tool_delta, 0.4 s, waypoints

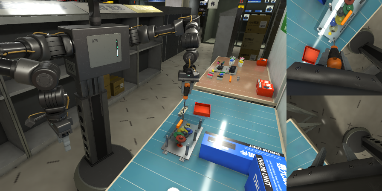R -305 480 522, 0 100 0, -70 0 71, 55. L 259 429 911, 0 100 -1, -99 0 13, 33. Base. Camera 661, 1 45 89, 100 -2 0

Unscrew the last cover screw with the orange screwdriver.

R500500500 L500500490499500500469 B500500500
